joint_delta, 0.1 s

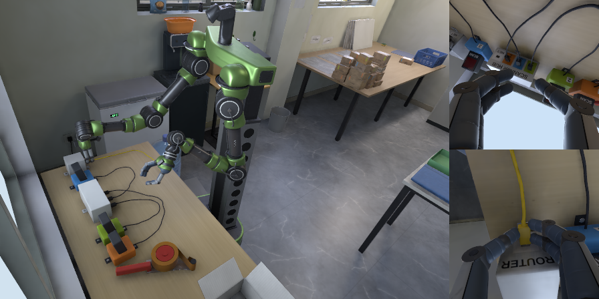R joints -12 38 60 -36 -95 -98, 684 -150 852, -3 6 -100, -27 96 7, 10, tips 0 -14 144, 12 14 146, -12 14 146. L joints -23 -19 141 -43 -103 -49, 437 180 952, 74 -8 -67, -20 92 -33, 30, tips 0 24 145, 12 -23 146, -12 -23 146. Torso joints 599. Base. Camera 600 1173 1906, -39 -70 -60, -91 40 13

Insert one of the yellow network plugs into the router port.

R500516472501511509490t500526486i500476488m500478490 L502501499502500499501t500500500i500500500m500499500 B500500500
